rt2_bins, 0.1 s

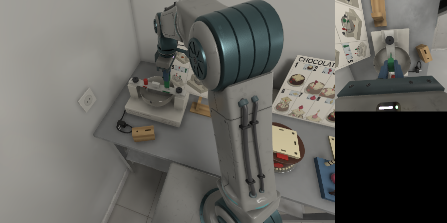R 473 342 239, 1 1 -100, -100 -2 -1, 15. Base. Camera -9 174 720, 53 18 -83, 33 -95 0

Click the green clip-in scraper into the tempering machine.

0 128 128 125 128 128 128 255 128 128 128
